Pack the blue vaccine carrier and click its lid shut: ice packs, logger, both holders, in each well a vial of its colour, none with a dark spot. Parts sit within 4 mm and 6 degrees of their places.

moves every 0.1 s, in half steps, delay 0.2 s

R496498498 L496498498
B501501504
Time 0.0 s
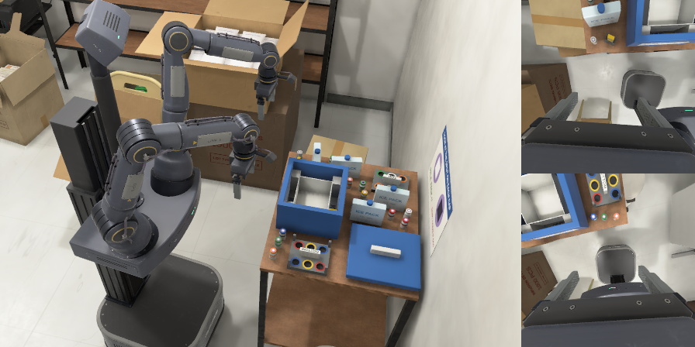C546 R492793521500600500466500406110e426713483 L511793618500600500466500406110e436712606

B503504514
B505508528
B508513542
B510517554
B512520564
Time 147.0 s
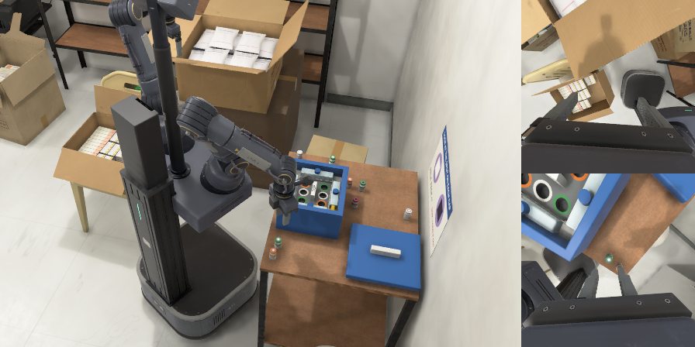C546 R523825512501600501546500411035e460721517 L410793717500600500570500429110e389713646

R500562500
R500542500
R499524499
R499512499
hold
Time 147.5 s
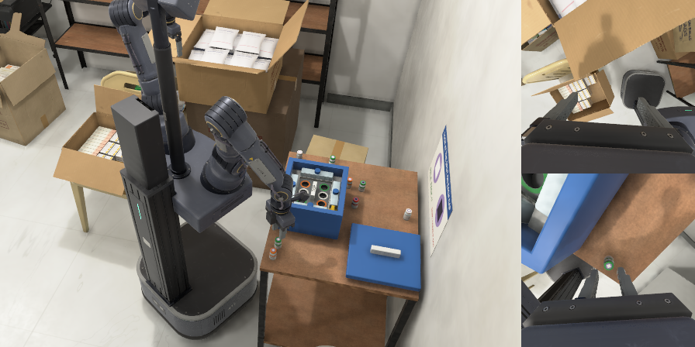C546 R521844511500600500549500413035e480719515 L410793717500600500570500429110e389713646

hold
hold
R499514499
R499528499500498500500
R501538499
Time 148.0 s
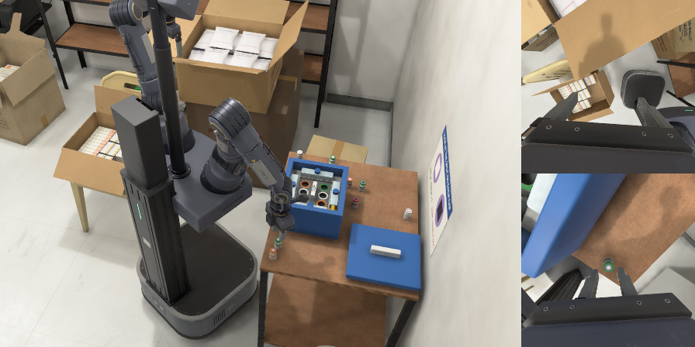C546 R521846511500600500549500413035e482720514 L410793717500600500570500429110e389713646

R501538499
R500534500
R500526500
R500514500
R500504500
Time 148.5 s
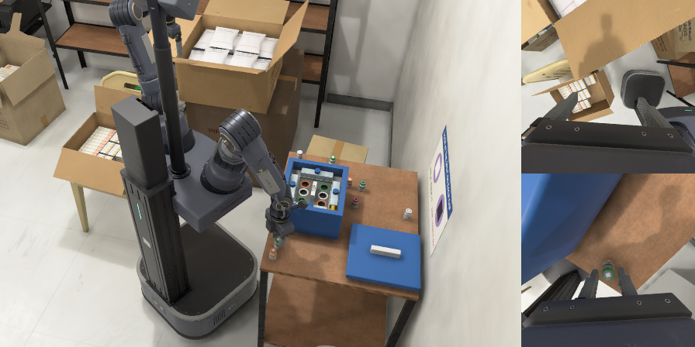C546 R521854511500600500550500413035e489725507 L410793717500600500570500429110e389713646

hold
R499500501500500500481
R500498500
hold
hold
hold
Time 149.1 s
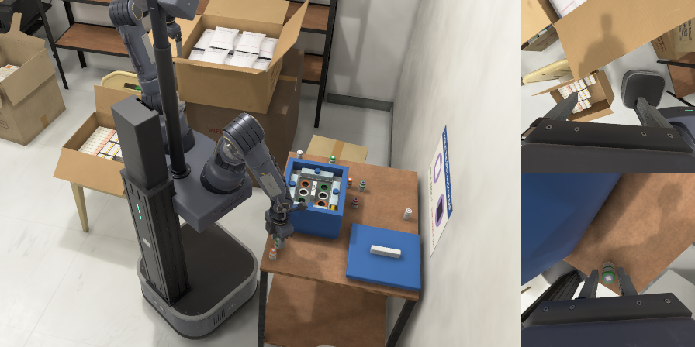C546 R521857511500600500550500413035e491726506 L410793717500600500570500429110e389713646

hold
hold
hold
R500476500500500500492
R500452500
R500438503e465456560
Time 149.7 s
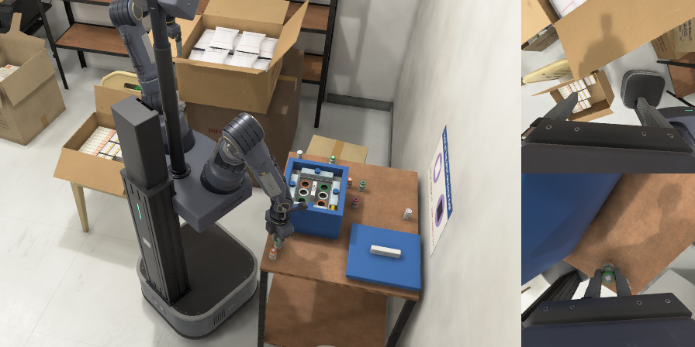C546 R521857511500600500550500413022e491726506 L410793717500600500570500429110e389713646

R504438507
R505440509e449474542
R507434513e415494514
R511420517e393510496
R512410519e401514502
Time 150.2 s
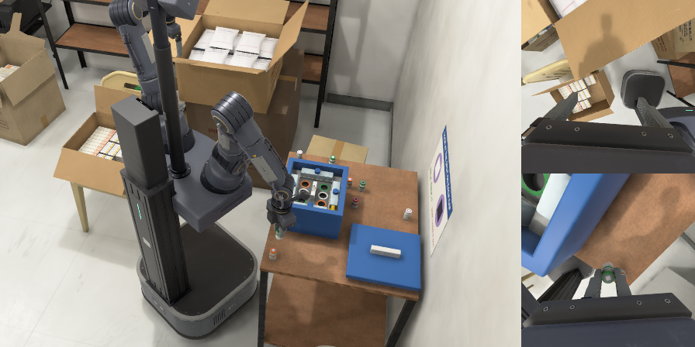C546 R522842512500600500550500413022e482717518 L410793718500600500570500429110e389712646

R515406522
R517414527
R524434538
R529458549
R543480569
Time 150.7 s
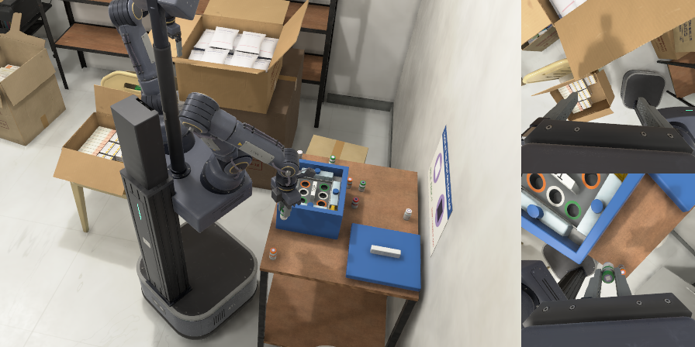C546 R525821518500600500550500413022e460719520 L410793717500600500570500429110e389712646

R552494585
R556504593
R552514585
R540536566501502499500
R527558543
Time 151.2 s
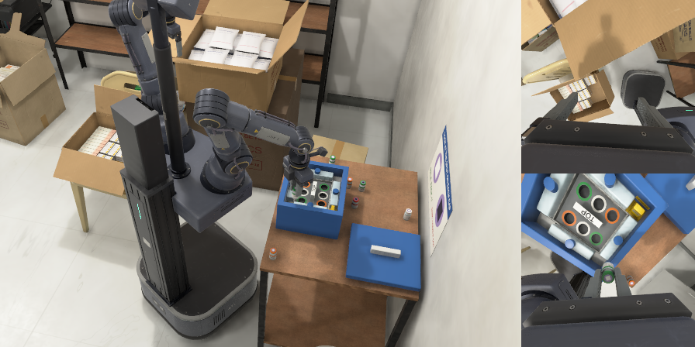C546 R536816536500600499550500413022e471716522 L410793718500600500570500429110e389712646

R515566522
R505560509
R500540500
R499524499
R500510497
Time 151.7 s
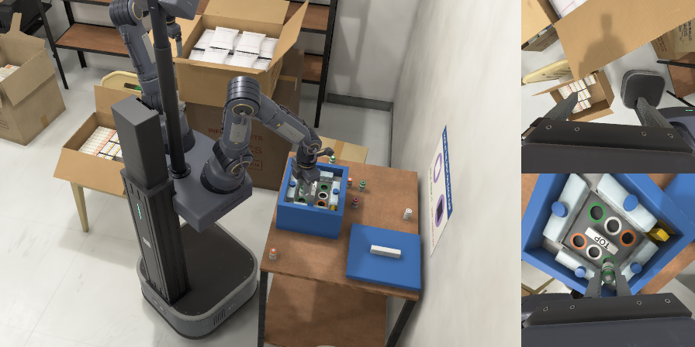C546 R543829547500600500549500413022e492713531 L410793718500600500570500429110e389712646

hold
hold
hold
R499502499
R497508497
R497510497
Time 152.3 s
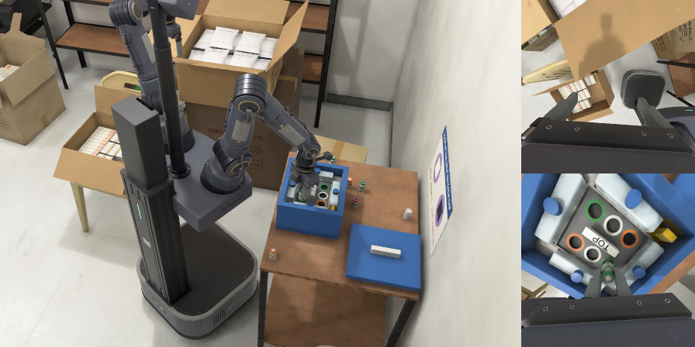C546 R543832547500600500549500413022e495713533 L410793718500600500570500429110e389712646

R499512499
R499512499
R499512499
R499510499
R500510500
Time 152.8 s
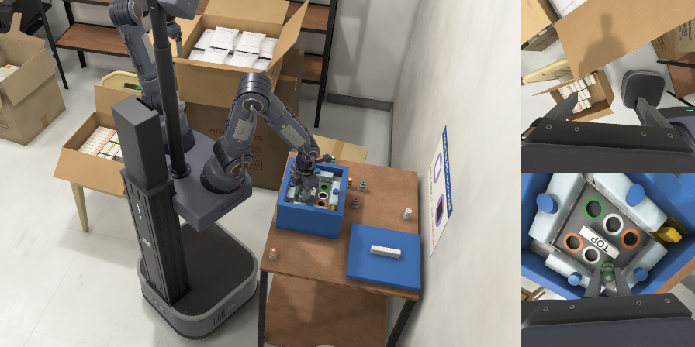C546 R543835547500600500549500413022e498713534 L410793718500600500570500429110e389712646

R500510500
R499512499500498500510
R499508499500498500507
hold
hold
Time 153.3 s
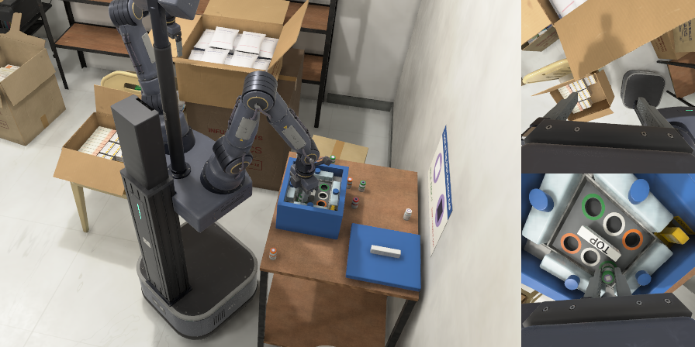C546 R543838547500600500550500413022e502713536 L410793718500600500570500429110e389712646

hold
hold
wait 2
R500478500
R500452500
R500434497
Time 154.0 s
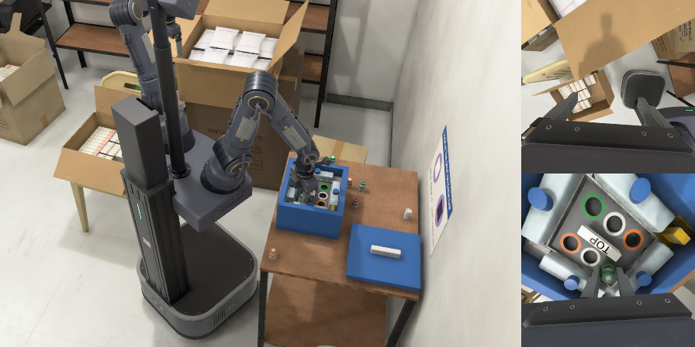C546 R543838547500600500550500413029e502713537 L410793718500600500570500429110e389712646

R499428493500502500506
R502446476
R507468455500504500500
R508486427500508500500
R503496407500512500500
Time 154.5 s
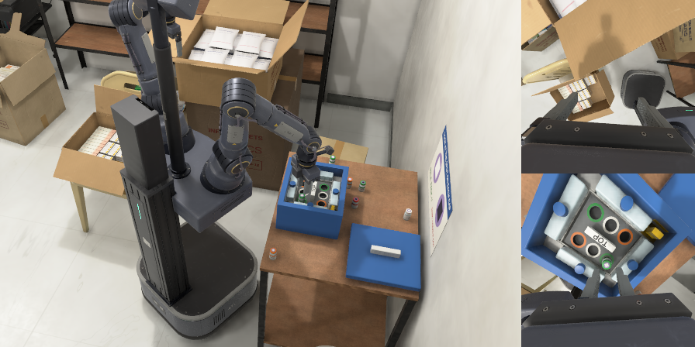C546 R543824545501600500549500413033e487713528 L410793718500600500570500429110e389712646

R491500394499514501500
R477502390499516501500
R457512398500516500500
R442526409500516500500e482502495
R432544424500514500500
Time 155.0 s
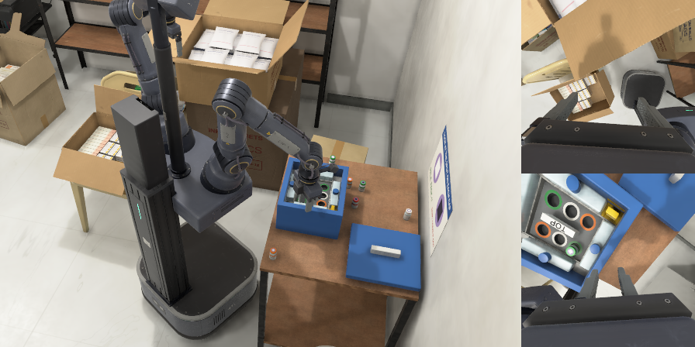C546 R543822524500600500541500409035e482713527 L410793718500600500570500429110e389712646

R427556439499512501500
R427560454497510500500
R429562465497510500500
R447558478
R464552485500504500500
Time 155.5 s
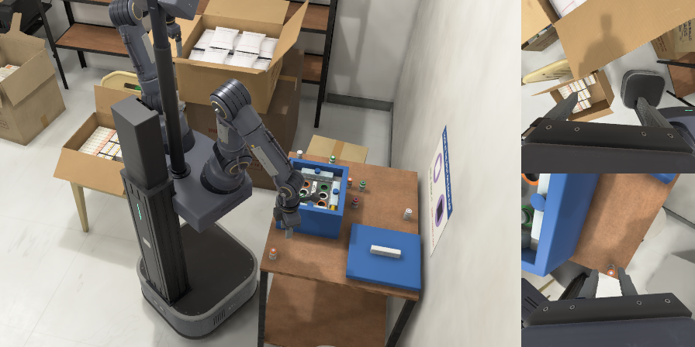C546 R525834503500600500528500404035e483713527 L410793717500600500570500429110e389712646

R485538492
R493526496
R497512500
R499504501
hold
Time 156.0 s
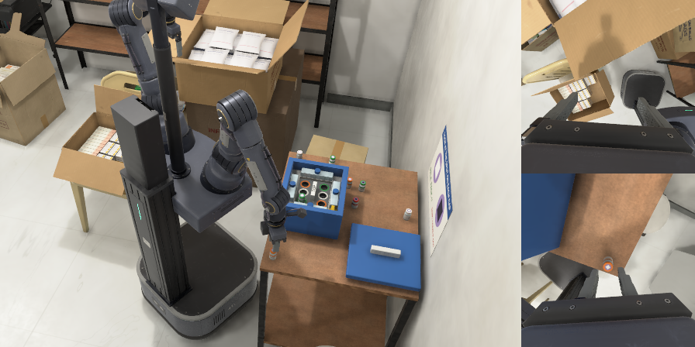C546 R517845499501600500525500403035e487717519 L410793717500600500570500429110e389712646

hold
R500514500500500503500
R500528500
R501538499
R499538499
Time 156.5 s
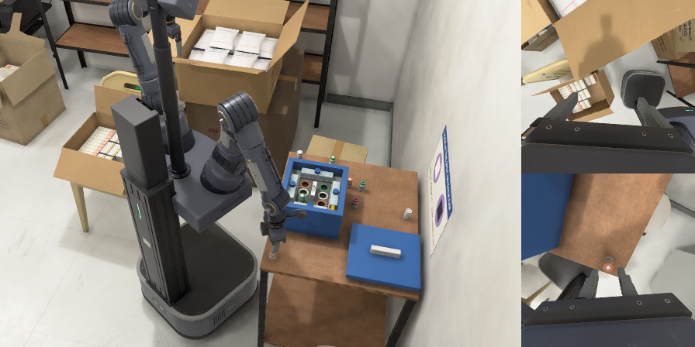C546 R516847500500600500525500403035e488718517 L410793718500600500570500429110e389712646

R500534500
R500526500
R500516500
hold
hold
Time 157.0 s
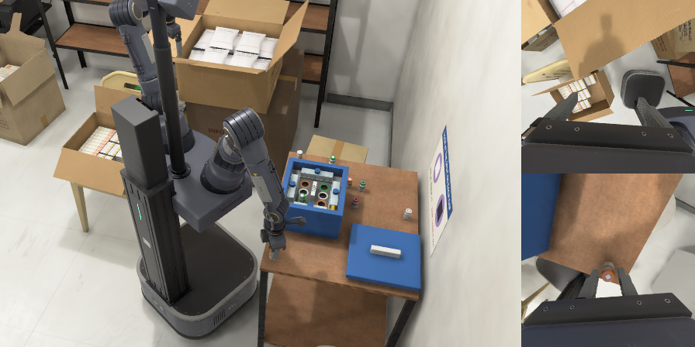C546 R516856499499600500525500403035e492724508 L410793717500600500570500429110e389712646

R499498501500500500481
hold
hold
R500498500
hold
hold
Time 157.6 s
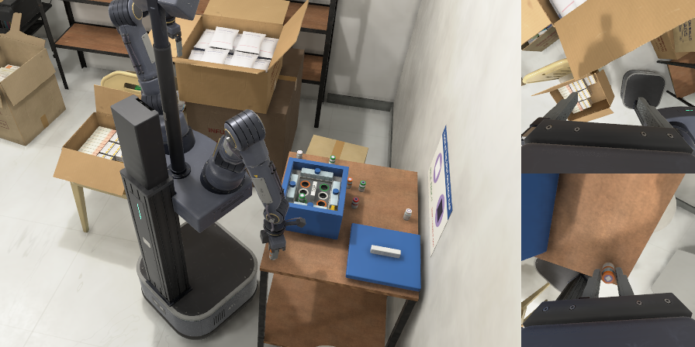C546 R516857500500600500525500403023e492724508 L410793717500600500570500429110e389712646

R500500500500500500492
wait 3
R504480499
R514458498
R538440497
R561436498
